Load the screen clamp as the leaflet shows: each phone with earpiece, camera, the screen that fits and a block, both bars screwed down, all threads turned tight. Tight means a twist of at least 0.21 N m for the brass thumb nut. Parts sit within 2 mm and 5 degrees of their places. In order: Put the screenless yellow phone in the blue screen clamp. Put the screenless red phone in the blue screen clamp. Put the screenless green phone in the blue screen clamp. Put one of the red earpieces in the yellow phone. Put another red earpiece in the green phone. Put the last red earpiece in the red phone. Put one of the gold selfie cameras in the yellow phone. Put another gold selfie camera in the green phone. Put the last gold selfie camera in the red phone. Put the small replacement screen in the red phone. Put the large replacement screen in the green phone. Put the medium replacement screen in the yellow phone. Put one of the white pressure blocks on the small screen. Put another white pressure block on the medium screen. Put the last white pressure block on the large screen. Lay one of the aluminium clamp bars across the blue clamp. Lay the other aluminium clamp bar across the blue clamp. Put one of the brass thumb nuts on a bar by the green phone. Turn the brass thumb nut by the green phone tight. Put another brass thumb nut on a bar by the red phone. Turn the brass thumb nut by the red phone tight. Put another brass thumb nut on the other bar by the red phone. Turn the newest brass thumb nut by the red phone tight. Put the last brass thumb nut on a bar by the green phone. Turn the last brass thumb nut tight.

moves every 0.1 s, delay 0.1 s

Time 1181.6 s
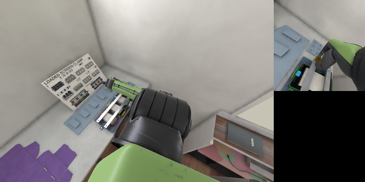C553 R467673384500600500552500586011t515529624i515566625m506545562r490543555e517614323 E432553

R500500500
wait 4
R499500500
hold
hold
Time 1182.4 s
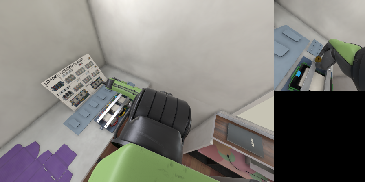C553 R467673384500600500552500586011t515529624i515566625m506545562r490543555e517614323 E432553

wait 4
R500501500
R500502500
R500503500e500503500
R500503500e500504500
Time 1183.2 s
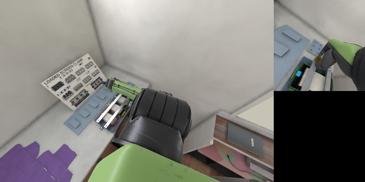C553 R467674384500600500552500586011t515529624i515566625m506545562r490543555e517615323 E432553

R500503500e500504500
R500502500
hold
hold
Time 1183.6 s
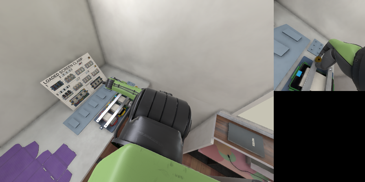C553 R467674384500600500552500586011t515529624i515566625m506545562r490543555e517614323 E432553

R500500500
hold
hold
Rt500507499i501495499
Rt500501500i500499500
Rt500499500i500501500
Rt500498500i500502500
Rt500498500i500502500
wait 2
Rt501499500m500499505r500498505
Rt501498500m500499506r500499505
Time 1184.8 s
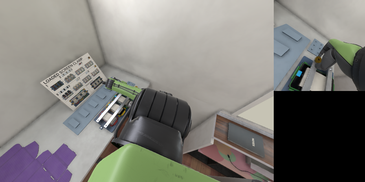C553 R467674384500600500552500586016t514526624i515569625m506545562r490543555e517615323 E432553

Ri500501500m500501507r500499505
Rm500498504r500499506
Rm500499504
Rm500499503r500499504
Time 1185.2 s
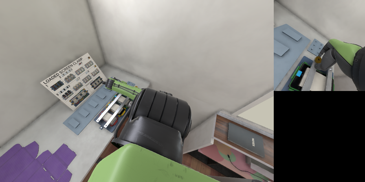C553 R467674384500600500552500586018t515524624i515570625m506544570r490541562e517615323 E432553

hold
Rm500501502
R502501498i500499500
R509502493501500499500
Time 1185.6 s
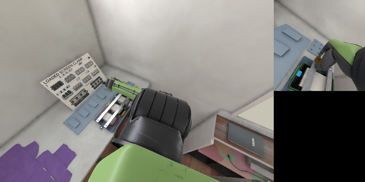C553 R467674384500600500552500586018t515524624i515570625m506543573r490540566e517615323 E432553

R515503493501500498500
R514501502501501497500
R504500513
R487500520499500501500
